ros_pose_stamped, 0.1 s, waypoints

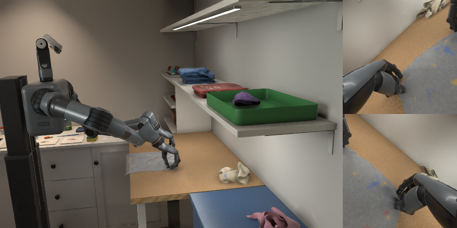R 633 -123 847, 0 0 -100, 100 -4 0, 16, tips 17 35 124, 26 73 125, 6 62 124, -13 48 121. L 648 126 847, 0 1 -100, -99 12 0, 17, tips 17 -40 125, 27 -81 124, 6 -65 125, -13 -49 121. Base. Camera 427 -1634 1463, 14 97 -22, 99 -15 -4
right_pose: {position: {x: 0.6329, y: -0.1227, z: 0.8474}, orientation: {x: -0.720, y: -0.694, z: 0.000, w: 0.002}}
right_gripper: {position: 0.0162}
right_thumb: {thumb_x: 0.0165, thumb_y: 0.0351, thumb_z: 0.1244}
right_index: {index_x: 0.0259, index_y: 0.0735, index_z: 0.1246}
right_middle: {middle_x: 0.0056, middle_y: 0.0622, middle_z: 0.1242}
right_ring: {ring_x: -0.0126, ring_y: 0.0476, ring_z: 0.1210}
left_pose: {position: {x: 0.6475, y: 0.1257, z: 0.8474}, orientation: {x: -0.663, y: 0.748, z: 0.005, w: 0.002}}
left_gripper: {position: 0.0166}
left_thumb: {thumb_x: 0.0170, thumb_y: -0.0399, thumb_z: 0.1248}
left_index: {index_x: 0.0267, index_y: -0.0809, index_z: 0.1242}
left_middle: {middle_x: 0.0056, middle_y: -0.0651, middle_z: 0.1249}
left_ring: {ring_x: -0.0127, ring_y: -0.0487, ring_z: 0.1210}
base: {forward: 0.0000, left: 0.0000, turn_left: 0.000}

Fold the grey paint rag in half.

right_pose: {position: {x: 0.6352, y: -0.1232, z: 0.8436}, orientation: {x: -0.716, y: -0.699, z: 0.000, w: 0.000}}
right_gripper: {position: 0.0000}
right_thumb: {thumb_x: 0.0185, thumb_y: 0.0541, thumb_z: 0.1174}
right_index: {index_x: 0.0249, index_y: 0.0635, index_z: 0.1226}
right_middle: {middle_x: 0.0056, middle_y: 0.0572, middle_z: 0.1222}
right_ring: {ring_x: -0.0136, ring_y: 0.0617, ring_z: 0.1211}
left_pose: {position: {x: 0.6490, y: 0.1265, z: 0.8414}, orientation: {x: -0.662, y: 0.750, z: 0.007, w: -0.001}}
left_gripper: {position: 0.0000}
left_thumb: {thumb_x: 0.0200, thumb_y: -0.0649, thumb_z: 0.1138}
left_index: {index_x: 0.0257, index_y: -0.0659, index_z: 0.1232}
left_middle: {middle_x: 0.0056, middle_y: -0.0561, middle_z: 0.1219}
left_ring: {ring_x: -0.0146, ring_y: -0.0656, ring_z: 0.1211}
base: {forward: 0.0001, left: 0.0000, turn_left: -0.001}
